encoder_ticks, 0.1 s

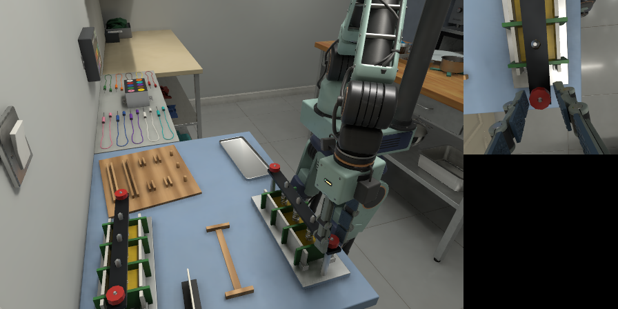R joints -61 31 -5 104 3 46 134, 294 403 123, 0 -2 -100, -98 -19 0, 40. Torso joints 439. Base. Camera 615 760 586, -25 -81 -53, -96 30 1
1349,2398,1986,3234,2082,2569,3569,40,439,0,0,2048

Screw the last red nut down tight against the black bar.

1405,2395,2057,3237,2028,2563,3305,40,439,0,0,2048
